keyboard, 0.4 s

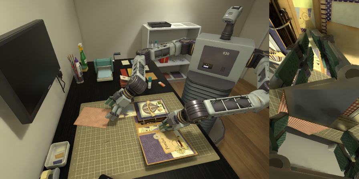R -145 554 554, -70 71 -10, 20 6 -98, 95. L 163 599 476, -39 86 33, 33 47 -82, 14. Camera 626, 0 59 81, 100 0 0

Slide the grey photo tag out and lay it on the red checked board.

R> a65 r3 w7 k2 e4 j1 x3 L> x1
